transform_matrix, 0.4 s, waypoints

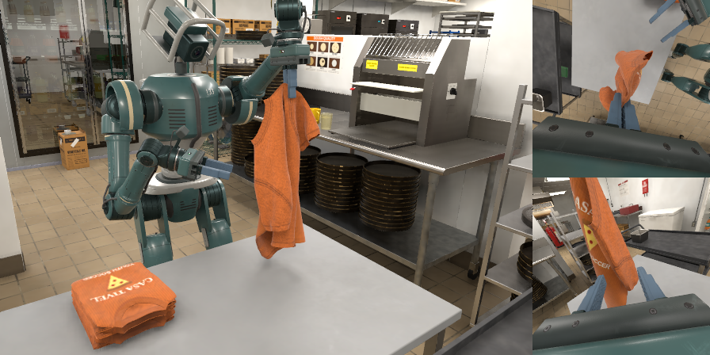R 480 -71 323, 57 79 -22, 81 -58 1, 55. L 536 91 528, 11 0 -99, -99 -3 -11, 3. Base. Camera 1443 -591 675, -79 53 -32, 55 83 2
right matrix: 0.120 0.812 0.571 0.480 0.183 -0.583 0.792 -0.071 0.976 0.009 -0.218 0.323; gripper: 0.055
left matrix: 0.030 -0.994 0.105 0.536 -1.000 -0.030 -0.001 0.091 0.005 -0.105 -0.994 0.528; gripper: 0.003
base: 0.000 0.000 0.000

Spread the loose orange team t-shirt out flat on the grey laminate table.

right matrix: 0.132 0.788 0.601 0.487 0.187 -0.615 0.766 -0.065 0.974 0.011 -0.228 0.324; gripper: 0.052
left matrix: 0.236 -0.967 0.100 0.536 -0.971 -0.238 -0.005 0.090 0.028 -0.096 -0.995 0.527; gripper: 0.000
